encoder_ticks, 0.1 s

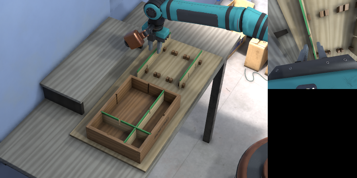R joints 21 13 88 0 79 -90, 739 -264 82, 0 0 -100, -93 37 0, 30. Camera 590 1239 1374, 11 -69 -72, -99 -16 0
2290,2196,3049,2047,2945,1028,30

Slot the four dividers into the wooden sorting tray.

2291,2200,3076,2048,2913,1028,30
